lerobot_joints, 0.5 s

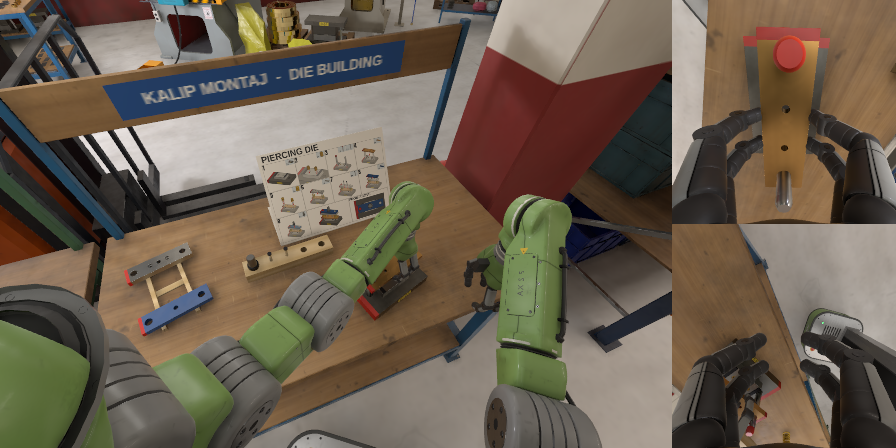R joints 3 -18 88 38 126 140 -73, 504 -222 187, 0 0 -100, -96 -27 0, 37, tips 18 -26 146, 18 27 147, -18 27 147, -18 -27 147. L joints -24 26 36 36 41 -120 -64, 581 -23 106, 0 0 -100, 63 78 0, 45, tips 19 32 146, 18 -29 146, -18 -29 147, -18 32 146. Torso joints 832. Base. Camera 111 18 815, 62 16 -77, 25 -97 0
{"right_j1.pos": 3.2, "right_j2.pos": -17.5, "right_j3.pos": 88.2, "right_j4.pos": 38.1, "right_j5.pos": 126.3, "right_j6.pos": 139.7, "right_j7.pos": -72.6, "right_grip.pos": 30, "right_thumb_x.pos": 18.4, "right_thumb_y.pos": -26.5, "right_thumb_z.pos": 146.2, "right_index_x.pos": 18.4, "right_index_y.pos": 27.0, "right_index_z.pos": 146.5, "right_middle_x.pos": -18.4, "right_middle_y.pos": 26.8, "right_middle_z.pos": 146.7, "right_ring_x.pos": -18.4, "right_ring_y.pos": -26.8, "right_ring_z.pos": 146.8, "left_j1.pos": -23.9, "left_j2.pos": 25.5, "left_j3.pos": 35.6, "left_j4.pos": 36.1, "left_j5.pos": 40.9, "left_j6.pos": -120.2, "left_j7.pos": -63.8, "left_grip.pos": 36, "left_thumb_x.pos": 18.7, "left_thumb_y.pos": 31.9, "left_thumb_z.pos": 146.1, "left_index_x.pos": 18.4, "left_index_y.pos": -29.4, "left_index_z.pos": 146.4, "left_middle_x.pos": -18.4, "left_middle_y.pos": -29.3, "left_middle_z.pos": 146.5, "left_ring_x.pos": -18.4, "left_ring_y.pos": 32.0, "left_ring_z.pos": 145.9, "t1.pos": 832.0, "forward.pos": 0.0, "left.pos": 0.0, "turn_left.pos": 0.0}

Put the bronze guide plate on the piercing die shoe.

{"right_j1.pos": 3.2, "right_j2.pos": -17.5, "right_j3.pos": 87.6, "right_j4.pos": 38.4, "right_j5.pos": 126.7, "right_j6.pos": 139.1, "right_j7.pos": -72.2, "right_grip.pos": 30, "right_thumb_x.pos": 18.4, "right_thumb_y.pos": -26.6, "right_thumb_z.pos": 146.2, "right_index_x.pos": 18.4, "right_index_y.pos": 27.4, "right_index_z.pos": 146.4, "right_middle_x.pos": -18.4, "right_middle_y.pos": 26.9, "right_middle_z.pos": 146.7, "right_ring_x.pos": -18.4, "right_ring_y.pos": -26.7, "right_ring_z.pos": 146.7, "left_j1.pos": -24.0, "left_j2.pos": 27.3, "left_j3.pos": 30.2, "left_j4.pos": 33.1, "left_j5.pos": 35.5, "left_j6.pos": -110.2, "left_j7.pos": -69.0, "left_grip.pos": 38, "left_thumb_x.pos": 18.7, "left_thumb_y.pos": 33.4, "left_thumb_z.pos": 146.3, "left_index_x.pos": 18.4, "left_index_y.pos": -31.4, "left_index_z.pos": 146.2, "left_middle_x.pos": -18.4, "left_middle_y.pos": -31.3, "left_middle_z.pos": 146.3, "left_ring_x.pos": -18.4, "left_ring_y.pos": 33.1, "left_ring_z.pos": 146.0, "t1.pos": 835.6, "forward.pos": 0.1, "left.pos": -0.2, "turn_left.pos": 0.0}
